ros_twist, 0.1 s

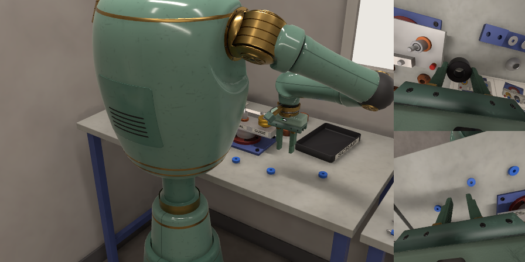R 297 -195 111, 0 0 -100, 0 100 0, 32. L 454 211 130, 0 0 -100, 0 100 0, 51. Base. Camera -816 -722 798, 70 55 -46, 61 -79 -3

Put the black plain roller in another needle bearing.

right_twist: {linear: {x: 0.000, y: 0.000, z: 0.000}, angular: {x: 0.00, y: 0.00, z: 0.00}}
right_gripper: {position: 0.032}
left_twist: {linear: {x: -0.025, y: -0.149, z: 0.176}, angular: {x: 0.00, y: 0.00, z: 0.00}}
left_gripper: {position: 0.041}
cmd_vel: {linear: {x: 0.000, y: 0.000}, angular: {z: 0.00}}
